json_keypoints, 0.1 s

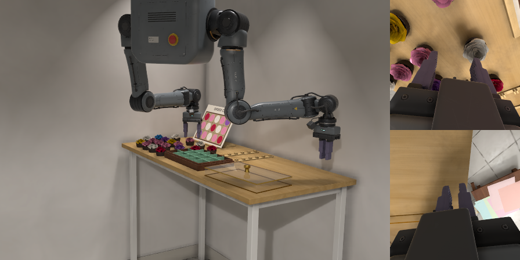R 201 -590 887, 0 0 -100, -28 -96 0, 16. L 451 186 854, 0 0 -100, 30 -95 0, 60. Base. Camera -1684 -1130 1299, 84 51 -16, 52 -85 1
{"right": {"points": [200.2, -590.2, 1006.6, 205.6, -573.0, 886.6, 195.6, -607.6, 886.6]}, "left": {"points": [451.9, 186.6, 974.0, 463.3, 148.1, 854.1, 439.5, 224.3, 853.9]}, "base": [0.0, 0.0, 0.000]}

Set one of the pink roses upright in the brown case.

{"left": {"points": [491.2, 216.4, 973.0, 503.3, 178.4, 853.0, 479.4, 254.6, 853.0]}, "base": [-0.1, -0.1, 0.000]}
